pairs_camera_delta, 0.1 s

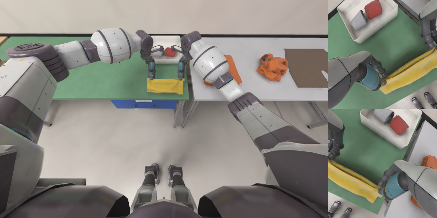R 126 -230 817, -2 88 47, 3 -47 88, 0, tips 24 50 152, 32 71 155, 6 67 153. L -90 -233 819, -2 89 46, -3 46 -89, 0, tips 23 -50 152, 34 -69 154, 5 -68 154. Base. Head 0 63. Camera 1515, 0 -45 -89

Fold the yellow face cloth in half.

R: position x=+0 y=-4 z=+5 rotation rx=-0.2 ry=+0.1 rz=-0.1 thumb thumb_x=+2 thumb_y=+30 thumb_z=-14 index index_x=-3 index_y=-22 index_z=-10 middle middle_x=+1 middle_y=-8 middle_z=-4 | L: position x=+0 y=-3 z=+5 rotation rx=-0.4 ry=-0.1 rz=+0.1 thumb thumb_x=+3 thumb_y=-29 thumb_z=-14 index index_x=-4 index_y=+19 index_z=-9 middle middle_x=+1 middle_y=+9 middle_z=-5 | base forward=+0 left=+0 turn_left=+0.0
